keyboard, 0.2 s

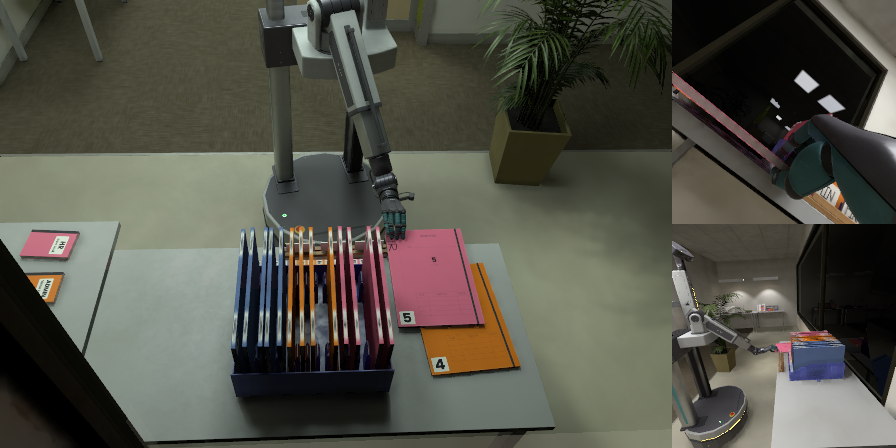R 250 1339 1097, 6 54 -84, 5 -84 -54, 10, tips 17 38 122, 23 63 123, 3 63 123, -14 61 121, -28 76 107. Base. Camera 1359, 2 76 65, 100 -3 0

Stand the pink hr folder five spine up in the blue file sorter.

> d2 r27 k3 q2 j8 x10
